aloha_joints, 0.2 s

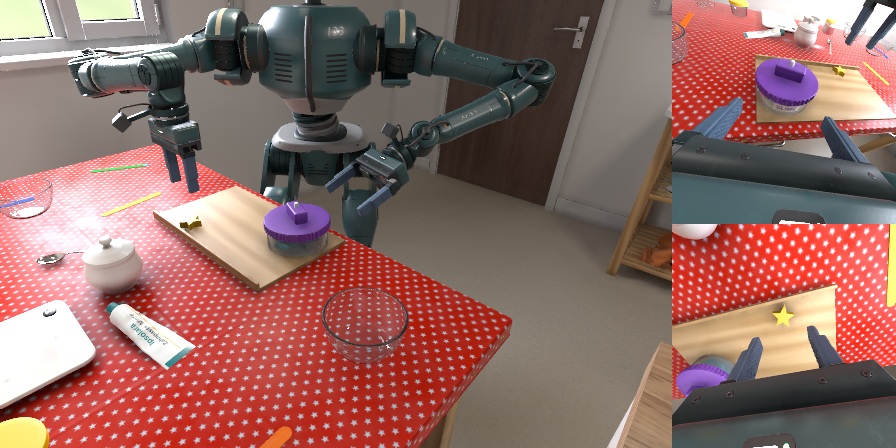R joints 78 53 -75 111 -94 97 98, 428 -224 860, 0 1 -100, -65 -76 -1, 63. L joints 70 68 -100 129 18 -13 -129, 417 104 830, 52 -74 -43, -82 -58 0, 110. Torso joints 288. Base. Camera 1167 128 1196, -87 -5 -50, -6 100 0
[1.215, 1.188, -1.742, 2.254, 0.311, -0.229, -2.245, 1.00, 1.369, 0.924, -1.307, 1.940, -1.643, 1.701, 1.703, 0.57, 0.288, 0.000, 0.000, 0.000]

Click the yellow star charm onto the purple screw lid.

[1.215, 1.188, -1.742, 2.254, 0.311, -0.229, -2.245, 1.00, 1.298, 0.929, -1.341, 1.925, -1.715, 1.628, 1.673, 0.51, 0.288, 0.000, 0.000, 0.000]
